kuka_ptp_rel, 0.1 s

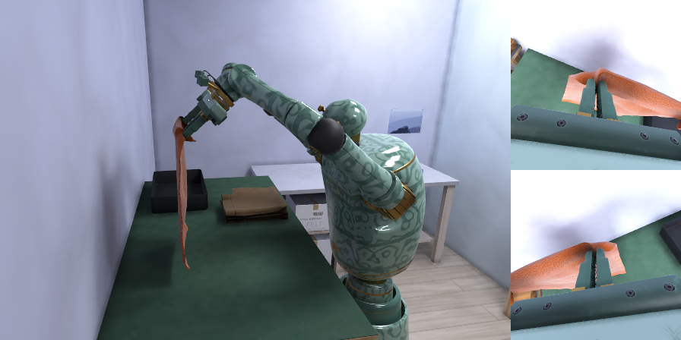R joints 147 13 -100 60 -117 93 -149, 686 -101 466, 74 -1 -67, -14 -98 -15, 4. L joints 145 14 -97 60 -119 95 -151, 686 103 465, 74 0 -68, 13 -98 15, 5. Torso joints 207. Base. Camera 685 1132 677, -18 -94 -30, -98 18 1

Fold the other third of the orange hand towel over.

R: GRIP(4.0)
L: GRIP(5.0)
